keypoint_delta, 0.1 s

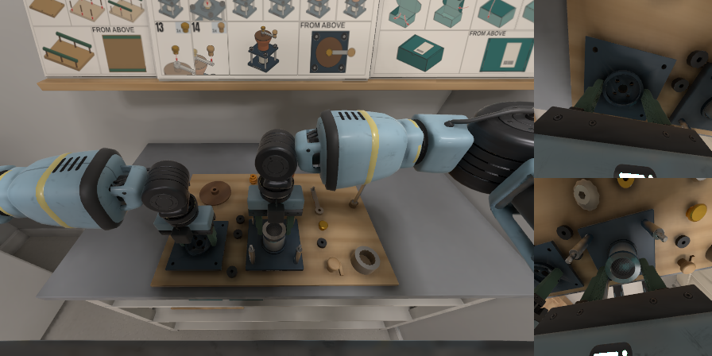R 17 415 233, 0 99 -12, 100 0 0, 57. L -176 460 225, 0 100 0, 100 0 1, 68. Base. Head 0 46. Camera 1352, 0 72 70, 100 0 0

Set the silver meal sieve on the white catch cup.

R500501484511502528491502528 L500500499490500501510500501 B500500500 E500499
